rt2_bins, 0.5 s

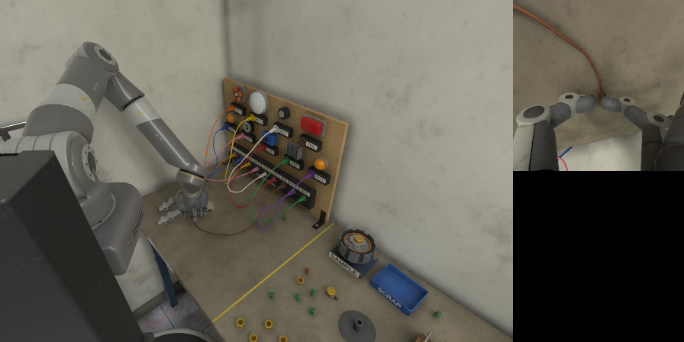R 449 -137 26, 32 14 -94, -15 98 10, 6, tips 0 -16 158, 30 125 156, 0 13 160, -30 122 160. Base. Camera -367 -329 798, 82 -6 -58, -7 -100 0

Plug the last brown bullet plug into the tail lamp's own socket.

0 125 133 117 126 149 155 245 128 128 128 128 128 128 128 128 128 128 128 128 128 128 128
